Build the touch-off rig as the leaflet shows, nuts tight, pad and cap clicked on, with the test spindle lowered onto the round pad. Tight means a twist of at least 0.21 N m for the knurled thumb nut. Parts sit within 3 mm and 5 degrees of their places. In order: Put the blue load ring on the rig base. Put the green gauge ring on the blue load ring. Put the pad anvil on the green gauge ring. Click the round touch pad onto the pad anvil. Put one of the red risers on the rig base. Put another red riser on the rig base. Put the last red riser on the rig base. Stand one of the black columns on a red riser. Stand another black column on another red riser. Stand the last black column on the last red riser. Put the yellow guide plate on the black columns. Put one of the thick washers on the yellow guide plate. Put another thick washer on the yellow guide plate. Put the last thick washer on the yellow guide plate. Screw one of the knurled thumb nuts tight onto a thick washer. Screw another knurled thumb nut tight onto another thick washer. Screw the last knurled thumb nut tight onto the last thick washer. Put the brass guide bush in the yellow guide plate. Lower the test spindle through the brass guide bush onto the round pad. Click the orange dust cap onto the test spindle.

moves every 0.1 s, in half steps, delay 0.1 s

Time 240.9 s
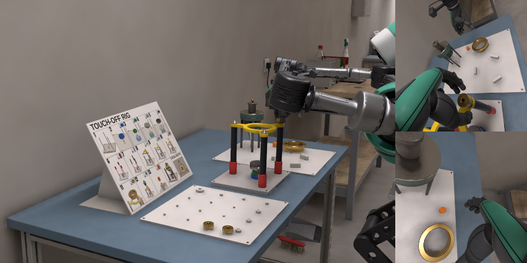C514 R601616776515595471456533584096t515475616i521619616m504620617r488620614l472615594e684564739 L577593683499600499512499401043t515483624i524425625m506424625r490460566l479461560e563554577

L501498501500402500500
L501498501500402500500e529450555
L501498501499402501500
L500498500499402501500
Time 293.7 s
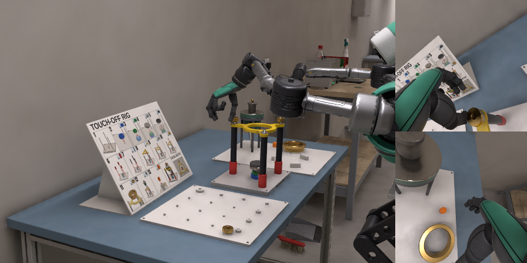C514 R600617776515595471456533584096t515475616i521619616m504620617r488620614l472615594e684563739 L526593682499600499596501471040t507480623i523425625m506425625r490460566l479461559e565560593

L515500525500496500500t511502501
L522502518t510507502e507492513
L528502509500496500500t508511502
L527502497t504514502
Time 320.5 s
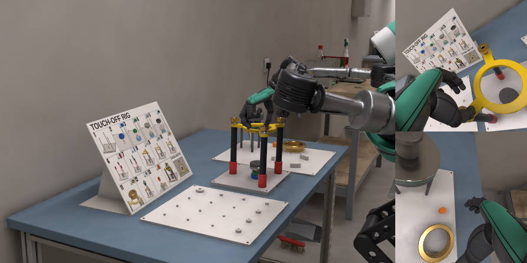C514 R600617776515594471456533584096t515475616i521619616m504620617r488620614l472615594e684563739 L553593651500600500598500478040t524479624i524425625m506425625r490460566l479461559e563551561

Lt491507500
L499500496t491503500
L500500489500498500500t491500499
L501500480500496500500t491497499
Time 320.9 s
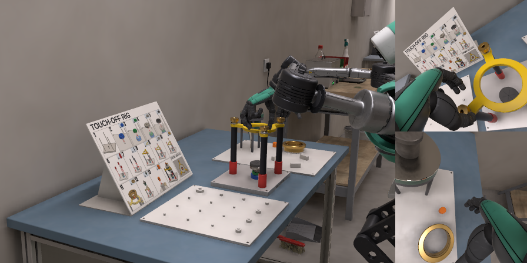C514 R601617776515594471456533584096t515475616i521619616m504620617r488620614l472615594e684563739 L553593651499600499598500479049t519489625i524425625m506425625r490460566l479461559e563551561

L495500474500496500500t491495499
L488500473500496500500t493492500
L481500480500496500500t494490500
L475498488500494500500t498489500
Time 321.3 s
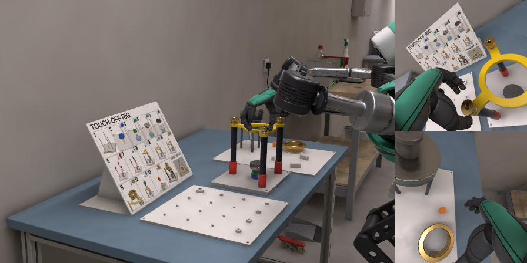C514 R601616776515595471456533584096t515475616i521619616m504620617r488620614l472615594e684563739 L552593646500600500598500482049t510489624i524425625m506425625r490460566l479461559e564551558

L476500501t502490500
L478500509500496500500t505492500
L487500518500494500500t507494500
L494500522500494500500t509496500
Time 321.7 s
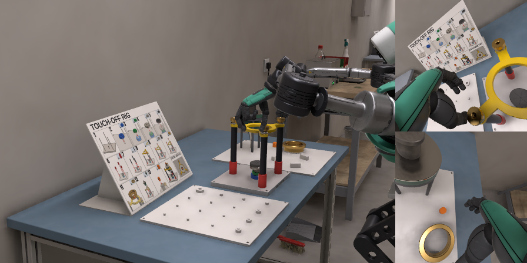C514 R600616776515595471456533584096t515475616i521619616m504620617r488620614l472615594e684563739 L548593646500600500599500485040t507480624i524425625m506425625r490460566l479461559e564552557

L504500524500494500500t510499500
L511500523t511503501
L518502519500496500500t510507501
L524502511500494500500t507511502
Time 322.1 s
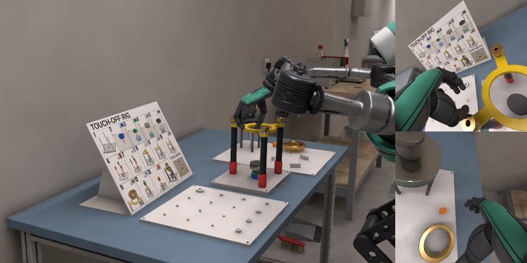C514 R600617776515595471456533584096t515475616i521619616m504620617r488620614l472615594e684563739 L548593650500600500599500488031t515471623i524425625m506425625r490460566l479461559e563551562

L527502499499494501500t504513502e501492510
L524502491499494501500t500514502e501492501
L519502482t496514501e503494489
L511502476500496500500t493509500
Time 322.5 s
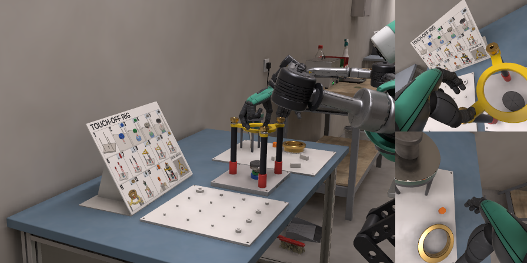C514 R601617776515594471456533584096t515475616i521619616m504620617r488620614l472615594e684562739 L552593650500600499600500493042t523482625i524425625m506425625r490460566l479461559e563550564

L501500475500494500500t492505500
L492498474t491499500
L485498478500496500500t492495500
L481498485500494500500t494491499
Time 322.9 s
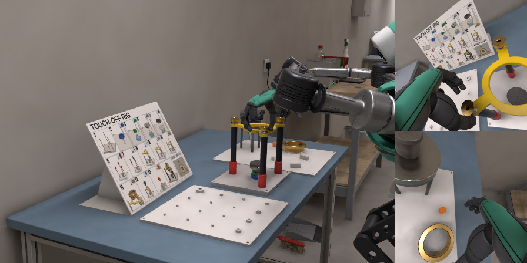C514 R601617776515595471456533584096t515475616i521619616m504620617r488620614l472615594e684563739 L552594645500600499600500496053t516493625i524425625m506425625r490460566l479461559e564550561

L477500496500494500500t497488499
L477500505500496500500t501488499
L481498515500496500500t504488500
L487498521500494500500t508488500
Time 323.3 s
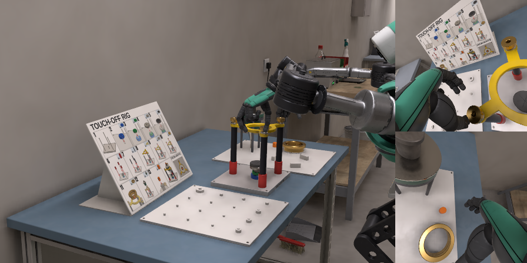C514 R600616776515595471456533584096t515475616i521619616m504620617r488620614l472615594e684563739 L548594644500600499600500499047t506486623i524425625m506425625r490460566l479461559e564551559

L495500527501494501500t511491501
L505500528501494501500t513496501
L516502523500494500500t513502501
L522502515500494500500t510507502
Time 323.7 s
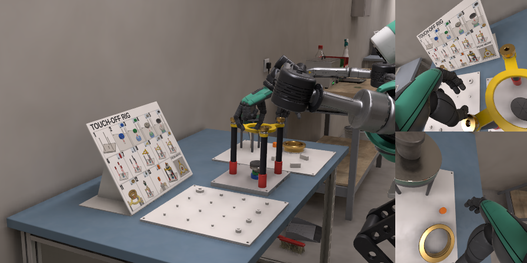C514 R600616776515595471456533584096t515475616i521619616m504620617r488620614l472615594e684563739 L547593648500600500600500502031t511471623i524425625m506425625r490460566l479461559e563551564

L525502504500494500500t506511502
L524500494t501513502
L519500485500496500500t497512501
L515500478500496500500t494512501
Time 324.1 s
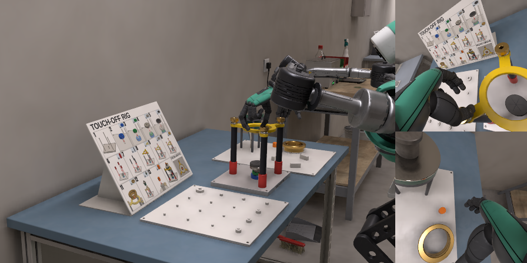C514 R600617776515594471456533584096t515475616i521619616m504620617r488620614l472615594e684563739 L552594649500600500600500506037t525477624i524425625m506425625r490460566l479461559e563550567

L508500473500494500500t492509501e505492482
L498500472e503494483
L488500476500496500500t490499500
L482500481499496499500t489494499
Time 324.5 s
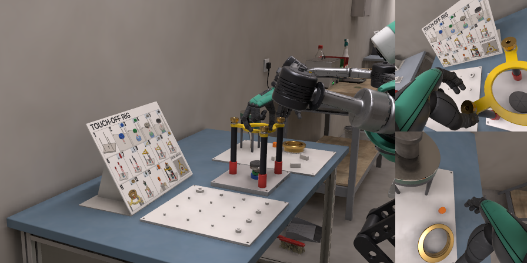C514 R601617776515594471456533584096t515475616i521619616m504620617r488620614l472615594e684563739 L553594646500600500600500510052t523492625i524425625m506425625r490460566l479461559e564550564

L476500489499494501500t489489499
L475500499499494501500t493485499
L477500511500494500500t499484499
L483500516500494500500t505484499
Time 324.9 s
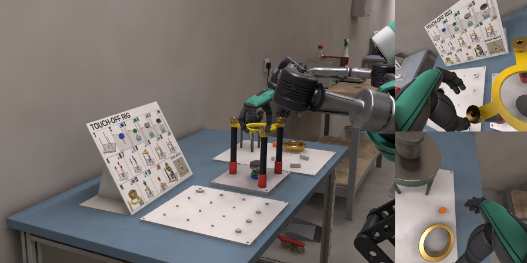C514 R600616776515595471456533584096t515475616i521619616m504620617r488620614l472615594e684562738 L549594643500600499599500513050t505489624i524425625m506425625r490460566l479461559e563550562

L491498522501494501500t510487500
L501500527501494501500t512493501
L511500526t513500502e502490526
L518502519500496500500t512506502e505486523
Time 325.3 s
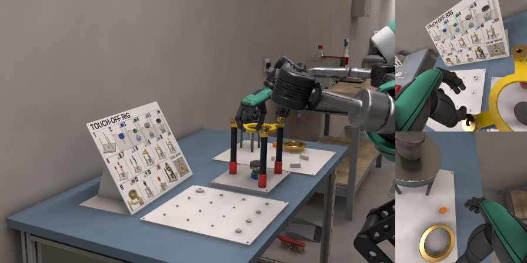C514 R600616776515595471456533584096t515475616i521619616m504620617r488620614l472615594e684562738 L547593646500600500599500517031t508471622i524425625m506425625r490460566l479461559e563550566

L515502510t510511502e504488513
L510504505t505513502
Lt500515502
Lt496513502
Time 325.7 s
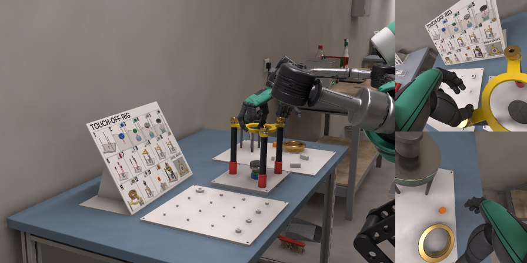C514 R600617776515594471456533584096t515475616i521619616m504620617r488620614l472615594e684563739 L549594649500600499598500519036t523476624i524425625m506425625r490460566l479461559e564548569

Lt495509501
Lt494507500
L500500506t492506500
L497500520t491506500
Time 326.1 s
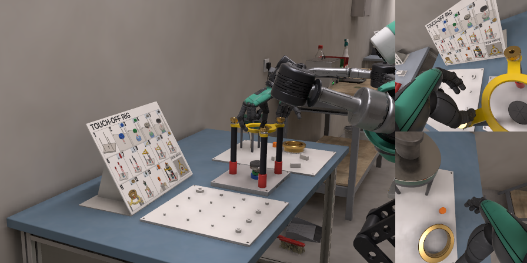C514 R600617776515594471456533584096t515475616i521619616m504620617r488620614l472615594e684563739 L549594649500600500598500519042t521482625i524425625m506425625r490460566l479461559e564548569

L506498521t492505500e504492524
L529498511t496500500e508478514
L544498491t501496500e510470496
L543500470t502495500e512466478
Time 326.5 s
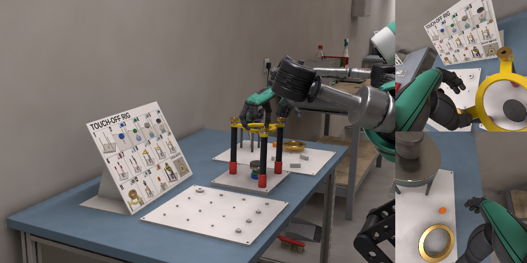C514 R600617776515594471456533584096t515475616i521619616m504620617r488620614l472615594e684563739 L553594652500600499598500519047t513486625i524425625m506425625r490460566l479461559e565546573

L529500467e509472469
L513502479
hold
hold
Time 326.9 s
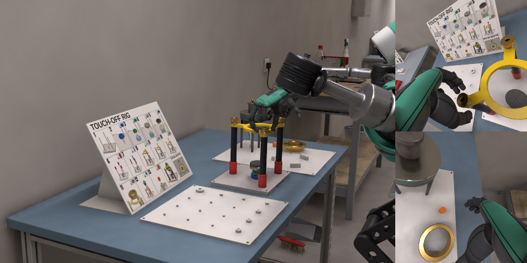C514 R601616776515595471456533584096t515475616i521619616m504620617r488620614l472615594e684563739 L558594647499600500598501519043t514482625i524425625m506425625r490460566l479461559e566541568

hold
hold
L501498499500488500500t501497499i500502500m500503500e505488511
L500500500500478500500t501495499i500504500m500505500e512474522
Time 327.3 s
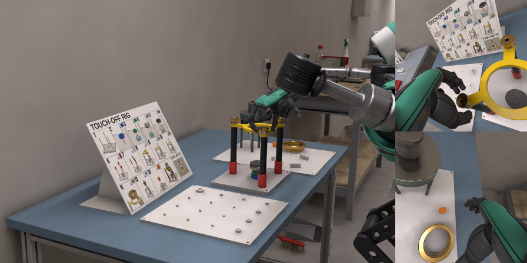C514 R600617776515594471456533584096t515475616i521619616m504620617r488620614l472615594e684563739 L557594647500600500598500519042t514482625i524425625m506425625r490460566l479461559e566541568

L501498501500482500500t500495500
Li500504500m500505500
Lt500497500i500504500m500505500
L499500499t500496500m500505500
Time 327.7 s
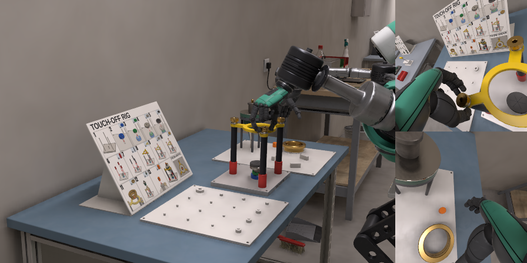C514 R600617776515594471456533584096t515475616i521619616m504620617r488620614l472615594e684563739 L558594647500600499596500529033t515477624i524429625m506430625r490460566l479461559e568538571

Lt500496500i500504500m500505500
Lt500496500i500503500m500505500
Lt500501500i500504500m500499500
Li500504501
Li500504500
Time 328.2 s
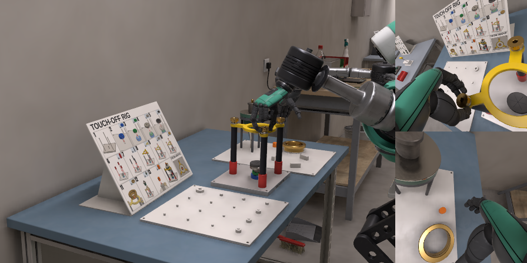C514 R600617776515595471456533584096t515475616i521619616m504620617r488620614l472615594e684563739 L557594647500600499596500529026t515475625i524435625m506433626r490460566l479461559e568538571

Lt501491498i500502499m500505498
Lt502481495i499506497m500510496r500500497l500500498
Lt501483496m500509497l501500497
Lt502480494i498509497m500510496r500500497
Lt502477493i498510497m499512496r500500497l501499497
hold
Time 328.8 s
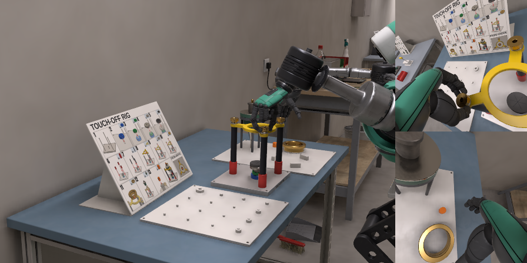C514 R600617776515594471456533584096t515475616i521619616m504620617r488620614l472615594e684563739 L557594647500600499596500529023t515473624i523436625m507435625r491460563l479461557e568538571

Lr500500497l500500498
Lr499500497l500500498
hold
Lr500499497l500499498
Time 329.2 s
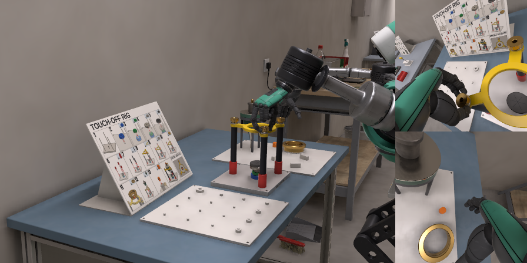C514 R600617776515594471456533584096t515475616i521619616m504620617r488620614l472615594e684563739 L557594647500600499596500529022t515473624i523436625m506435625r490460559l479460554e568538571

L501498499500502500500
L501498499500516500500
L501498499500532500500t501478493r499499499l500499499
L499498499500542500500
